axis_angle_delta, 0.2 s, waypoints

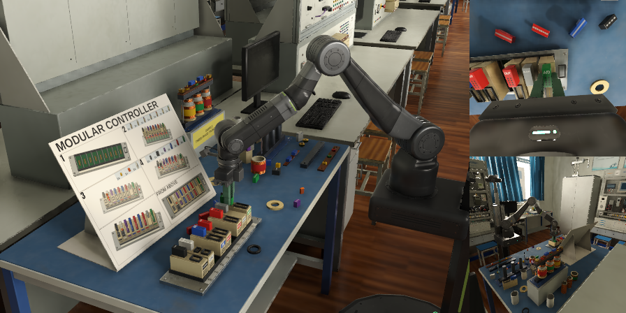R 567 341 91, 0 0 -100, 3 -100 0, 15. Base. Camera -96 1613 886, 41 -81 -41, -89 -45 -1

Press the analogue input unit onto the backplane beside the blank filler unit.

position: 0.0 -0.1 -1.0; rotation: -0.79 0.58 0.22 0.2; gripper: 0.0
base: 0.0 0.0 0.0
